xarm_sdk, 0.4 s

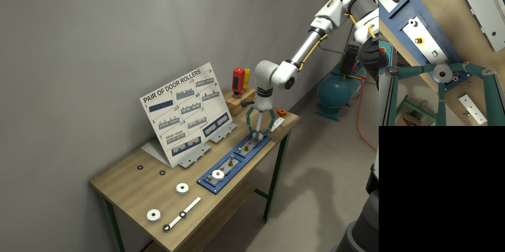R 225 -505 45, 0 0 -100, -27 -96 0, 36, tips 0 -23 199, 21 13 199, -23 13 199. Base. Camera 480 452 801, 3 -80 -60, -100 -3 -1
arm.set_servo_cartesian([225.2, -504.8, 45.3, 180.0, 0.1, -15.9])
arm.set_gripper_position(177)
arm.move_thumb(0.0, -23.1, 199.0)
arm.move_index(20.6, 13.0, 199.0)
arm.move_middle(-22.8, 13.1, 199.4)
base.move(0.0, 0.0, 0.0)

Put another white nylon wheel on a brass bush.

arm.set_servo_cartesian([225.6, -505.5, 32.9, 180.0, 0.1, -15.9])
arm.set_gripper_position(106)
arm.move_thumb(-1.0, -13.9, 196.8)
arm.move_index(6.9, 6.8, 195.1)
arm.move_middle(-6.5, 4.2, 194.4)
base.move(-0.1, -0.1, 0.0)
